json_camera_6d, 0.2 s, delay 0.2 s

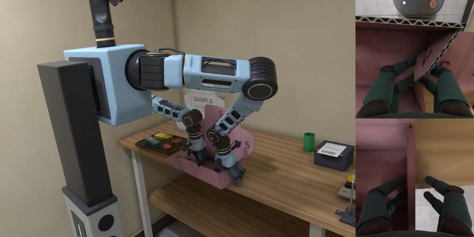R 213 234 1112, 30 84 45, 65 16 -74, 39, tips 19 -27 131, 19 28 131, -19 27 131, -19 -27 131. L 96 202 1272, 15 92 37, -68 -17 71, 0, tips 17 9 129, 19 -4 129, -19 -2 129, -19 12 130. Base. Camera 1410, -10 -95 -31
{"right": {"position": [0.213, 0.234, 1.112], "rotation": [0.700, -0.514, 0.495, 0.647, 0.165, -0.744], "gripper": 0.039, "thumb": [0.019, -0.027, 0.131], "index": [0.019, 0.028, 0.131], "middle": [-0.019, 0.027, 0.131], "ring": [-0.019, -0.027, 0.131]}, "left": {"position": [0.096, 0.202, 1.272], "rotation": [-0.719, 0.357, -0.596, -0.678, -0.172, 0.714], "gripper": 0.000, "thumb": [0.017, 0.009, 0.129], "index": [0.019, -0.004, 0.129], "middle": [-0.019, -0.002, 0.129], "ring": [-0.019, 0.012, 0.130]}, "base": [0.000, 0.000, 0.000]}

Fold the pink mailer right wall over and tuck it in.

{"right": {"position": [0.207, 0.168, 1.091], "rotation": [0.700, -0.514, 0.495, 0.647, 0.165, -0.744], "gripper": 0.040, "thumb": [0.019, -0.028, 0.131], "index": [0.019, 0.028, 0.131], "middle": [-0.019, 0.027, 0.131], "ring": [-0.019, -0.027, 0.130]}, "left": {"position": [0.093, 0.205, 1.269], "rotation": [-0.689, 0.368, -0.625, -0.708, -0.157, 0.689], "gripper": 0.000, "thumb": [0.019, -0.012, 0.119], "index": [0.019, 0.024, 0.111], "middle": [-0.019, 0.024, 0.111], "ring": [-0.019, -0.016, 0.113]}, "base": [0.000, 0.000, 0.000]}
